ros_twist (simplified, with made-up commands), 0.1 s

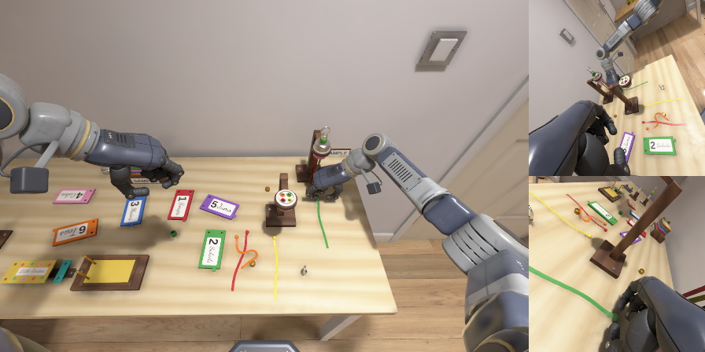R 562 -182 17, 0 1 -100, 3 100 1, 10, tips 18 29 107, 18 65 108, 6 43 74, -10 40 66, -22 39 60. L 382 197 296, 0 0 -100, -43 90 0, 11, tips 17 -29 106, 18 -65 108, 6 -43 75, -10 -40 66, -22 -39 59. Base. Head 0 49. Camera 111 0 656, 65 0 -76, 0 -100 0

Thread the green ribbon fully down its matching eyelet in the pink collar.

right_twist: {linear: {x: 0.026, y: 0.023, z: -0.060}, angular: {x: 0.00, y: 0.00, z: 0.00}}
right_gripper: {position: 0.010}
right_thumb: {thumb_x: 0.000, thumb_y: 0.000, thumb_z: 0.000}
right_index: {index_x: 0.000, index_y: 0.000, index_z: 0.000}
right_middle: {middle_x: 0.000, middle_y: 0.000, middle_z: 0.000}
right_ring: {ring_x: 0.000, ring_y: 0.000, ring_z: 0.000}
right_little: {little_x: 0.000, little_y: 0.000, little_z: 0.000}
left_twist: {linear: {x: 0.000, y: 0.000, z: 0.000}, angular: {x: 0.00, y: 0.00, z: 0.00}}
left_gripper: {position: 0.011}
left_thumb: {thumb_x: 0.000, thumb_y: 0.000, thumb_z: 0.000}
left_index: {index_x: 0.000, index_y: 0.000, index_z: 0.000}
left_middle: {middle_x: 0.000, middle_y: 0.000, middle_z: 0.000}
left_ring: {ring_x: 0.000, ring_y: 0.000, ring_z: 0.000}
left_little: {little_x: 0.000, little_y: 0.000, little_z: 0.000}
cmd_vel: {linear: {x: 0.000, y: 0.000}, angular: {z: 0.00}}
head: {pan: 0.00, tilt: 0.00}
